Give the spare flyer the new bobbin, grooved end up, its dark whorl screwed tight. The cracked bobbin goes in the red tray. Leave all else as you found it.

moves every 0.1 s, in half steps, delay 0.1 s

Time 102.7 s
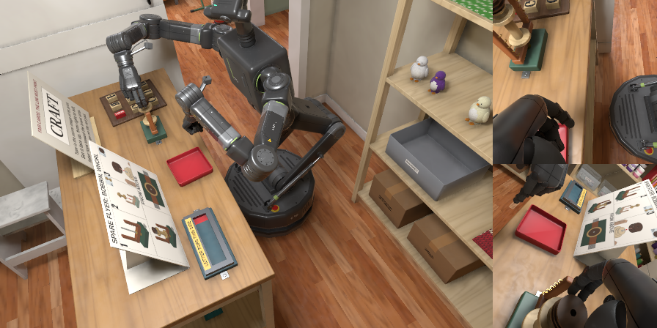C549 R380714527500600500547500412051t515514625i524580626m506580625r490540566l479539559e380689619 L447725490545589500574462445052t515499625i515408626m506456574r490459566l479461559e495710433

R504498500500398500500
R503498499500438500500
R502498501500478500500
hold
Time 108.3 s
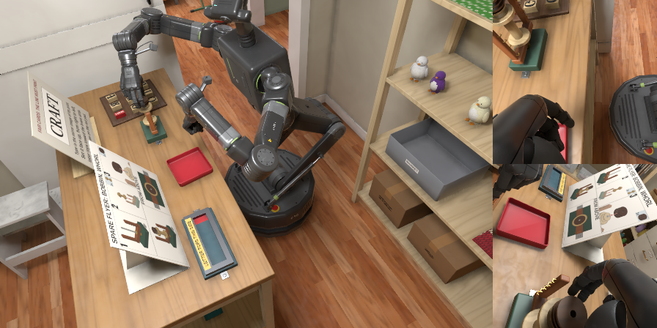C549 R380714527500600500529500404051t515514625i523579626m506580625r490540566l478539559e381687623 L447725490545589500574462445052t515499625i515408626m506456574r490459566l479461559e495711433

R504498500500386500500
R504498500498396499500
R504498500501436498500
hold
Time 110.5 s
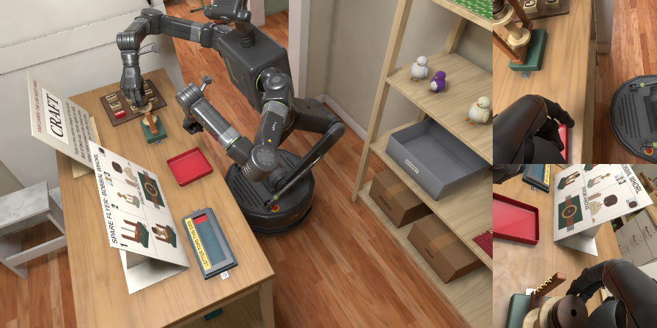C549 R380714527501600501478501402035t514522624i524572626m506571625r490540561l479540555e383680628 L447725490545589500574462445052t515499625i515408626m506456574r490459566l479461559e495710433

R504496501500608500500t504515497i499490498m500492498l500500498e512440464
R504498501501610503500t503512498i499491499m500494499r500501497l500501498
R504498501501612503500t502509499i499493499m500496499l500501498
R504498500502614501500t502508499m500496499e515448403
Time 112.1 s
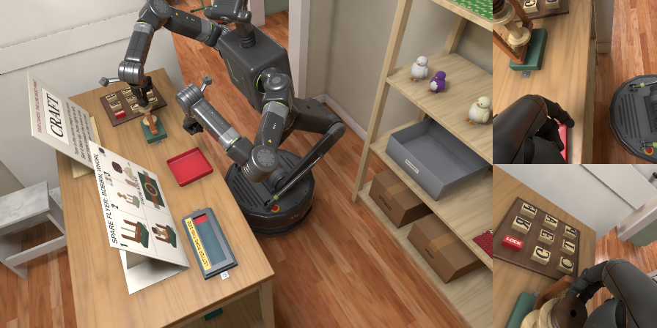C549 R381714527500600500477500597037t514520625i524572626m506572626r490543556l478541551e403652577 L447725490545589500574462445052t515499625i515408626m506456574r490459566l479461559e495710433

Rt503508499i499494499m500496499
R500498500500496500500t501503500i500498500m500499500
R500498500500490500500t499500500i500501500m500501500
R501498503500474500500t500499500i500501500m500502500
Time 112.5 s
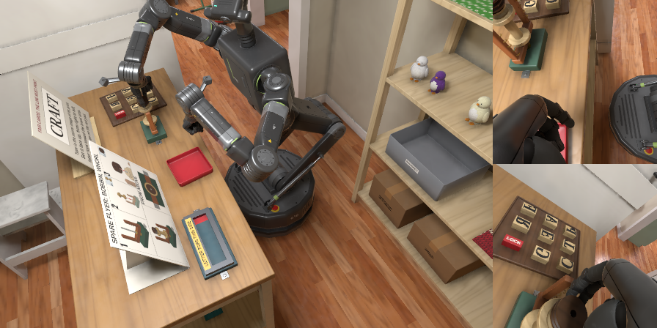C549 R381714527500600500476500597038t515520625i524573626m506572626r490543556l478541551e403652577 L447725490545589500574462445052t515499625i515408626m506456574r490459566l479461559e495710433

R501498503500456500500t500498500i500501500m500502500
R501498503500428500500t500497500i500502500m500502500
R500496504498402499500t500494500i500505500m500506500r500499501l500499501e492476561
R500496504498386499500t500496500i500505500m500506500r500500503l501499504
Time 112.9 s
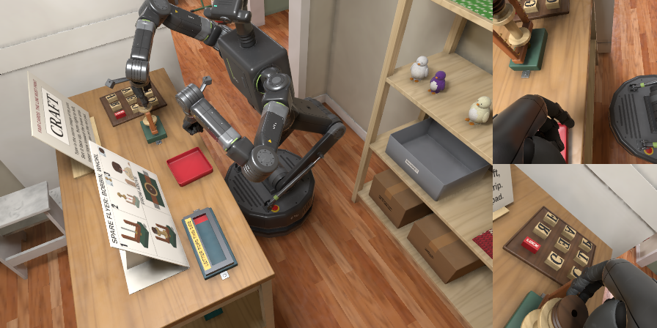C549 R381714527501600500441500581043t515517625i524576626m506575626r490543556l478541551e402648585 L447725490545589500574462445052t515499625i515408626m506456574r490459566l479461559e495710433

R500496504498384499500r500499504l501499503
R500500504500384500500m501501500r500499503l501498504e474504597
R499498502499386502500r500497504l501498503
R499498502498386499500r500498504l501499503
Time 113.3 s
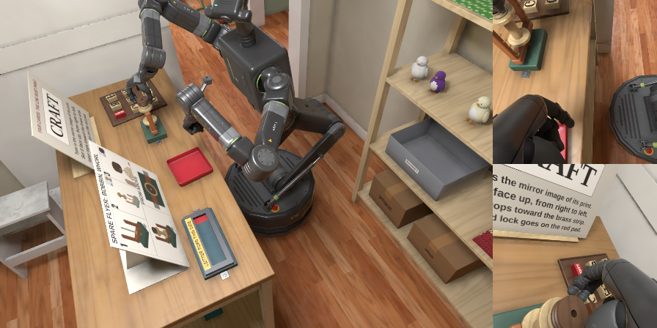C549 R381714527501600501401501511051t514514625i524580626m506580626r490542560l479539556e397648604 L447725490545589500574462445052t515499625i515408626m506456574r490459566l479461559e495710433

R499498502498386499500r500498503e464550606
R499498504498390499500r500500502l500500501
R501498503498392499500r500500502l500500501e473562582
R499500502498396499500
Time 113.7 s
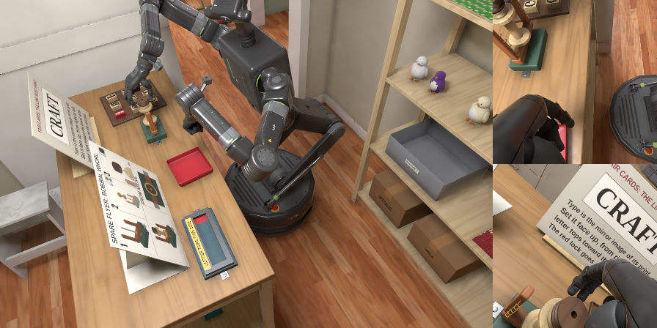C549 R381714527500600501423501436051t515514625i524580626m507580626r490540564l479538558e391660624 L447725490545589500574462445052t515499625i515408626m506456574r490459566l479461559e495710433

R497500501498402499500l500501501
R500500500499404497500e466584517
R500498500499402497500e456606492
R499498502498398499500e458616469
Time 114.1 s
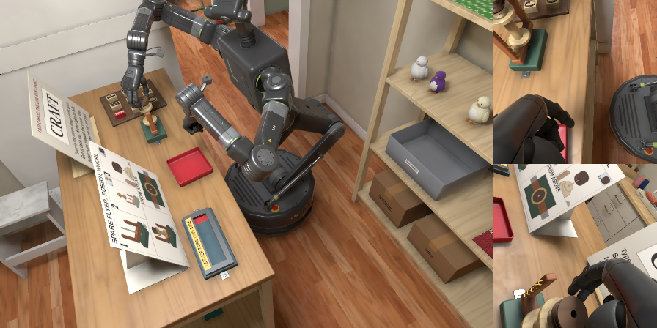C549 R381714527500600501483501401051t515514625i524580626m507580626r490540566l479539559e384676628 L447725490545589500574462445052t515499625i515408626m506456574r490459566l479461559e495710433

R499502502500392500500
R502498501500388500500
R504500500501384498500
R505498498499398497500
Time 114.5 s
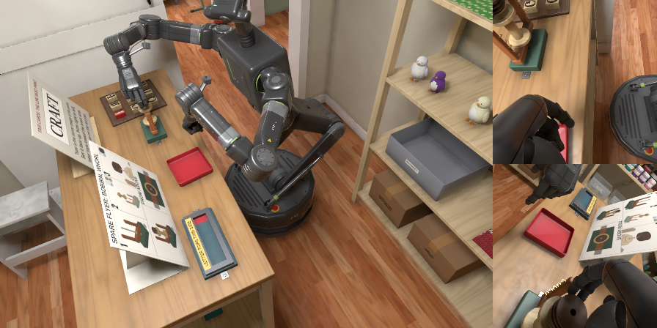C549 R380714527500600500555500417051t515514625i524580626m507580626r490540566l479539559e379689615 L447725490545589500574462445052t515499625i515408626m506456574r490459566l479461559e495710433

R504498500501436498500
R502498501
hold
hold
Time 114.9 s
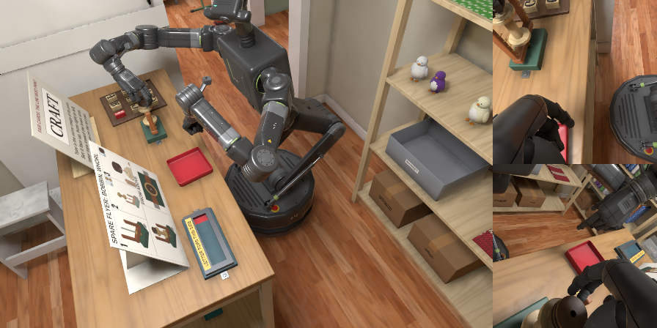C549 R381714527501600500583499444051t515514625i524580626m507580626r490540566l479539559e379691607 L447725490545589500574462445052t515499625i515408626m506456574r490459566l479461559e495710433

R501500503499502502500t500501500i500498500m500498500
R502500501499504502500t500505500i500494500m500494500
R501498503500510500500
R501496503500516500500t500505500i500493500m500494500
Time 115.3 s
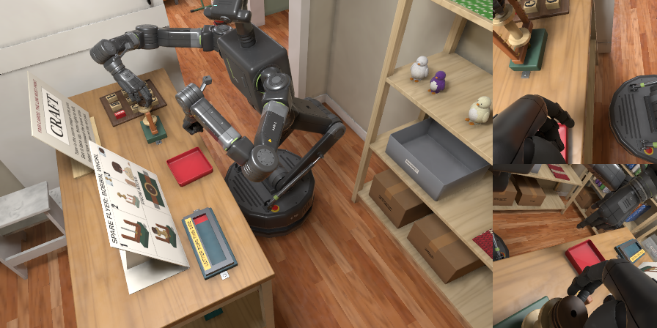C549 R381714527500600500581500442045t515516625i524576626m507576626r490540566l479539559e379691608 L447725490545589500574462445052t515499625i515408626m506456574r490459566l479461559e495710433

R501498503500528500500t500505500m500495500e501494526
R501498503500544500500t500505499i499498499
R500498504500572500500t502514497i499492498m499494498r500501499l500500499
R500498504500598500500t504526493i498485496m499488495r500500497l501500497e510482576
